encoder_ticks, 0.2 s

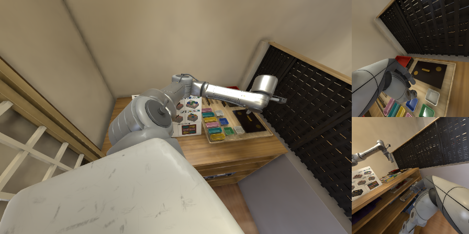R joints -60 5 9 138 91 -68 -27, 139 -165 56, 0 85 -52, 99 8 14, 104, tips 9 -10 133, 25 112 135, 6 113 135, -11 113 131. L joints 46 56 -48 112 37 -95 90, 668 319 217, -1 -6 -100, -81 -58 4, 14, tips 16 -35 134, 26 -65 135, 7 -65 135, -11 -43 71. Torso joints 848. Base. Head 64 48. Camera 86 72 695, 29 60 -75, 90 -43 0
1370,2105,2156,3616,3083,1273,1736,104,9,-10,133,25,112,135,6,113,135,-11,113,131,2570,2682,1506,3317,2464,967,3073,14,16,-35,134,26,-65,135,7,-65,135,-11,-43,71,848,0,0,2048,2779,2598

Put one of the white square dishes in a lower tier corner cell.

1370,2105,2156,3615,3083,1273,1736,104,9,-10,133,25,112,135,7,113,135,-11,113,131,2583,2610,1464,3281,2402,889,3180,14,16,-36,134,26,-65,135,7,-65,135,-11,-43,71,849,0,0,2048,2779,2598
